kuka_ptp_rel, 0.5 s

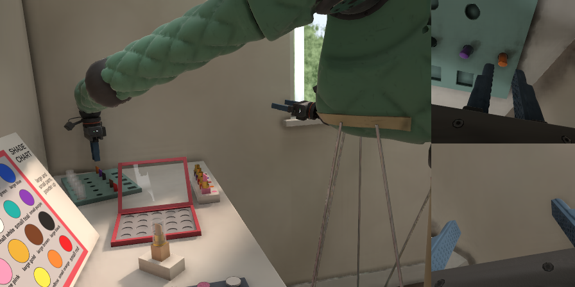R joints -25 88 -31 136 -72 -74 129, 510 -449 1004, 99 -2 17, -2 -100 1, 110. L joints 70 14 -76 48 70 -83 98, 1019 99 856, 0 0 -100, 91 -41 0, 23. Torso joints 766. Base. Camera -110 883 1155, 57 -79 -20, -82 -58 -5

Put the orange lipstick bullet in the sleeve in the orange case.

L: PTP_REL {A1 -1.97, A2 -1.64, A3 0.25, A4 -3.75, A5 -1.20, A6 2.53, A7 -1.87}
